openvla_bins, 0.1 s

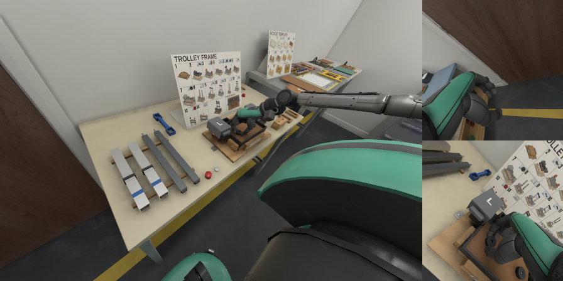R 120 -37 600, -15 71 69, -80 -50 33, 18, tips 14 31 124, 24 63 125, 6 64 124, -10 43 56, -22 42 51. L -601 265 -18, -16 70 69, 91 37 -17, 31, tips 15 -24 125, 24 -70 125, 6 -70 125, -10 -40 66, -21 -39 60. Base. Head -42 34. Camera 1199, 16 -70 -69

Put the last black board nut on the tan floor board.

128 128 128 125 142 141 8 129 128 127 128 128 128 128 128 128 128 128 128 128 128 128 128 128 128 128 128 128 82 128 128 128 128 128 128 128 128 128 128 128 128 128 128 128 128 128 128 128 128
